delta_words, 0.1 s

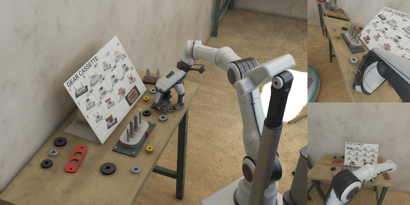R 65 1242 1522, 5 97 -25, -94 -3 -33, 8, tips 25 45 155, 25 87 157, 9 62 105, -14 57 93, -30 56 85. Base. Camera 1246, 0 62 79, 100 1 0

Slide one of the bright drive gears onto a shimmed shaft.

R right 0 close 3t500502498i500496498m500500498r500500498l500500498 B500500500
